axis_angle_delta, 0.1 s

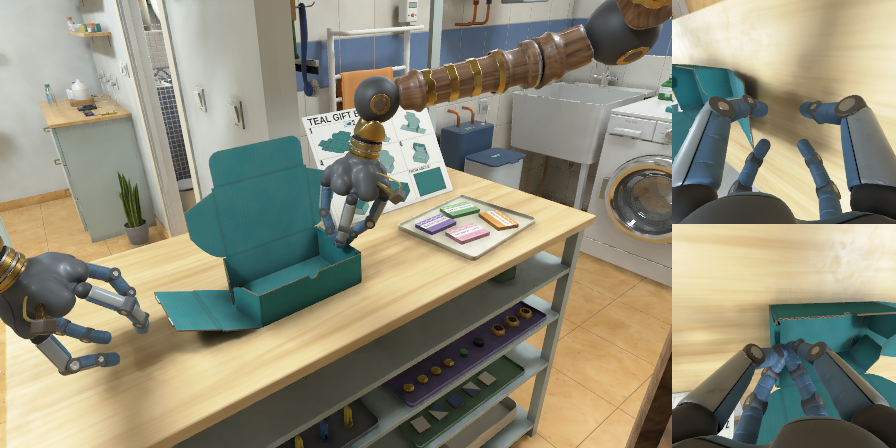R 585 -117 954, 14 20 -97, 66 71 24, 0, tips 0 -4 178, 11 3 180, 0 11 180, -10 3 179. L 602 317 922, 1 -56 -83, -72 57 -39, 69, tips 0 44 179, 44 0 179, 0 -44 179, -44 0 179. Base. Camera -68 329 1377, 75 -49 -44, -57 -82 -4

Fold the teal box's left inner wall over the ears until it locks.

right position: -0.1 0.2 -1.0; rotation: 0.49 0.86 0.10 0.5; thumb: 0.0 2.2 -1.5; index: -3.6 -0.2 -2.6; middle: 0.0 -3.6 -2.6; ring: 3.3 -0.3 -2.4
left position: 0.1 0.1 -0.3; rotation: 0.73 -0.69 0.04 0.3; gripper: 6.9; thumb: 0.0 0.0 0.0; index: 0.0 0.0 0.0; middle: 0.0 0.0 0.0; ring: 0.0 0.0 0.0
base: 0.0 0.0 0.0
